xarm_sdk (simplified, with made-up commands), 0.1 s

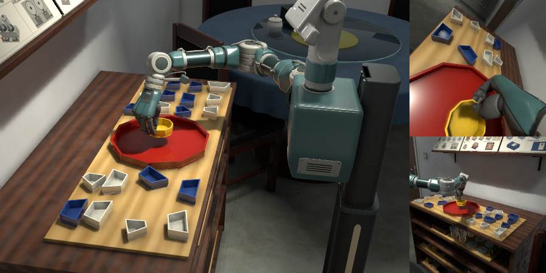R 539 -259 92, -5 -18 -98, 30 93 -18, 0, tips 15 39 124, 23 53 125, 6 53 125, -10 43 56, -22 42 51. Base. Camera 174 1239 944, 11 -86 -49, -99 -14 3
arm.set_servo_cartesian([539.4, -258.7, 91.8, -169.4, 0.4, 162.1])
arm.set_gripper_position(0)
arm.move_thumb(14.9, 39.2, 124.1)
arm.move_index(22.8, 53.2, 125.3)
arm.move_middle(6.3, 53.1, 124.6)
arm.move_ring(-10.0, 43.0, 55.9)
arm.move_little(-21.9, 41.9, 51.0)
base.move(0.0, 0.0, 0.0)

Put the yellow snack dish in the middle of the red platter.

arm.set_servo_cartesian([538.3, -257.3, 88.1, -169.1, 0.0, 162.1])
arm.move_thumb(17.0, 58.8, 115.9)
arm.move_index(21.0, 43.6, 121.5)
arm.move_middle(5.7, 46.1, 121.4)
arm.move_ring(-10.1, 43.2, 55.7)
arm.move_little(-21.6, 41.9, 51.1)
